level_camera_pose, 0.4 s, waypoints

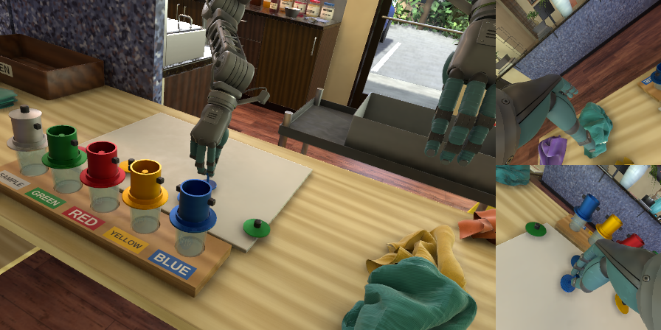R -23 411 696, 0 100 0, -35 0 -94, 4, tips 16 36 124, 24 55 125, 7 57 125, -10 40 63. L 267 148 414, 0 100 0, 45 0 89, 96, tips 15 12 123, 21 -106 124, 4 -106 125, -13 -107 122. Camera 471, 8 49 87, 99 -15 0
R494603424500600500465500406004t500500500i500500500m500500500r500500500 L567537353500600500545500589096t500500500i500500500m500500500r500500500

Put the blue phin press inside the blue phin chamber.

R494589418500600500466500406000t501509497i499496499m500494497r500500496
